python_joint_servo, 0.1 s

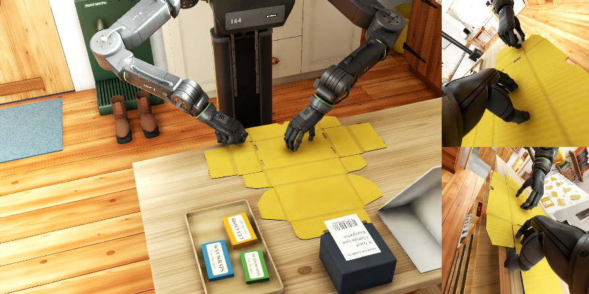R joints 53 61 -76 110 83 -35 -22, 465 -158 2, 7 12 -99, 47 87 14, 15, tips 14 19 91, 15 58 92, 5 37 63, -8 34 56, -18 33 50. L joints 65 31 -80 88 87 -53 -30, 521 26 15, 0 0 -100, -20 98 -1, 53, tips 13 -6 104, 18 -71 105, 4 -71 105, -10 -73 102, -23 -74 92. Torso joints 671. Base. Camera 1597 -351 896, -78 11 -62, 19 98 -7
right.servo_j([0.920, 1.068, -1.320, 1.921, 1.441, -0.614, -0.384])
right.gripper.move(0.015)
right.move_thumb(0.014, 0.019, 0.091)
right.move_index(0.015, 0.058, 0.092)
right.move_middle(0.005, 0.037, 0.063)
right.move_ring(-0.008, 0.034, 0.056)
right.move_little(-0.018, 0.033, 0.050)
left.servo_j([1.140, 0.549, -1.388, 1.530, 1.514, -0.918, -0.522])
left.gripper.move(0.053)
left.move_thumb(0.013, -0.006, 0.104)
left.move_index(0.018, -0.071, 0.105)
left.move_middle(0.004, -0.071, 0.105)
left.move_ring(-0.010, -0.073, 0.102)
left.move_little(-0.023, -0.074, 0.092)
torso.move(0.671)
base.move(0.000, 0.000, 0.000)

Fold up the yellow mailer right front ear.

right.servo_j([0.918, 1.040, -1.324, 1.916, 1.403, -0.616, -0.347])
right.move_index(0.014, 0.058, 0.091)
right.move_little(-0.017, 0.033, 0.050)
left.servo_j([1.131, 0.543, -1.393, 1.514, 1.514, -0.915, -0.532])
left.move_thumb(0.013, -0.007, 0.105)
left.move_index(0.018, -0.073, 0.105)
left.move_middle(0.003, -0.073, 0.106)
left.move_ring(-0.010, -0.072, 0.102)
